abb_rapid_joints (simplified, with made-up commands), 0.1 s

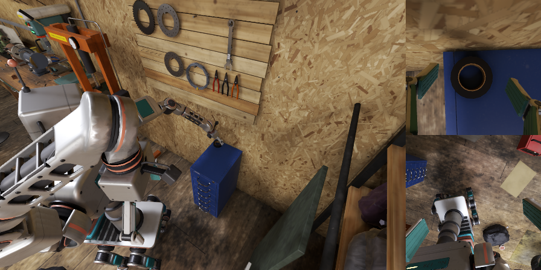R joints 165 17 -142 56 -101 164 127, 453 -289 1444, 0 0 -100, 0 -100 0, 144. L joints 79 55 -121 57 89 -42 76, 624 691 684, 30 30 -90, 71 -71 0, 109. Torso joints 277. Camera 609 -486 1879, -7 72 -69, 100 7 -3
T_ROB_R: MoveAbsJ [165.4,17.0,-142.4,55.6,-100.9,163.7,126.9], v10, fine, tool0;
T_ROB_R: g_MoveTo 143.9;
T_ROB_L: MoveAbsJ [78.8,55.2,-120.6,57.4,89.3,-41.7,75.7], v10, fine, tool0;
T_ROB_L: g_MoveTo 109.5;
Set_torso [277.0];

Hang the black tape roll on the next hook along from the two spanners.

T_ROB_R: MoveAbsJ [165.4,17.0,-142.4,55.6,-100.9,163.8,126.9], v10, fine, tool0;
T_ROB_R: g_MoveTo 144.0;
T_ROB_L: MoveAbsJ [76.6,53.6,-119.9,54.2,90.9,-40.3,73.5], v150, fine, tool0;
T_ROB_L: g_MoveTo 105.4;
